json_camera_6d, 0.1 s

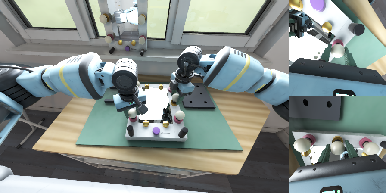R 159 8 493, 0 68 74, 26 71 -65, 47. L -55 78 431, 0 68 74, -93 28 -26, 39. Base. Camera 459, 0 -67 -74
{"right": {"position": [0.159, 0.008, 0.493], "rotation": [0.966, -0.191, 0.174, 0.258, 0.712, -0.653], "gripper": 0.047}, "left": {"position": [-0.055, 0.078, 0.431], "rotation": [0.379, 0.682, -0.625, -0.925, 0.279, -0.256], "gripper": 0.039}, "base": [0.000, 0.000, 0.000]}

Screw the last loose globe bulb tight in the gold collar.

{"right": {"position": [0.159, 0.008, 0.493], "rotation": [0.755, -0.484, 0.442, 0.656, 0.556, -0.511], "gripper": 0.047}, "left": {"position": [-0.055, 0.077, 0.431], "rotation": [-0.074, 0.735, -0.674, -0.997, -0.055, 0.049], "gripper": 0.035}, "base": [0.000, 0.000, 0.000]}
